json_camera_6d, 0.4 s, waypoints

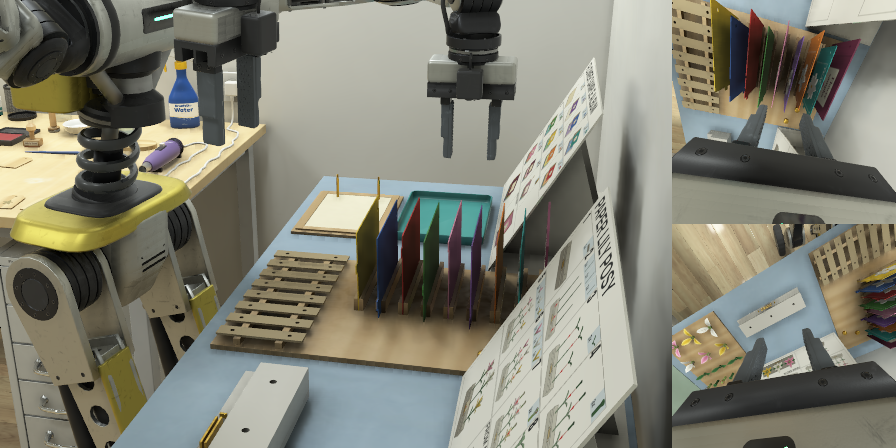R -104 -100 896, -2 90 43, 47 -37 80, 51. L 178 -100 1201, 2 93 37, 97 7 -22, 46. Base. Camera 585, -1 -93 -36
{"right": {"position": [-0.104, -0.100, 0.896], "rotation": [-0.884, -0.216, 0.414, 0.467, -0.373, 0.802], "gripper": 0.051}, "left": {"position": [0.178, -0.100, 1.201], "rotation": [0.230, -0.361, 0.904, 0.973, 0.068, -0.221], "gripper": 0.046}, "base": [0.000, 0.000, 0.000]}

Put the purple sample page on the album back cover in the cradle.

{"right": {"position": [-0.083, -0.081, 0.956], "rotation": [-0.734, -0.538, 0.414, 0.669, -0.471, 0.575], "gripper": 0.028}, "left": {"position": [0.191, -0.022, 1.228], "rotation": [0.230, -0.357, 0.905, 0.973, 0.068, -0.220], "gripper": 0.028}, "base": [0.000, 0.000, 0.000]}
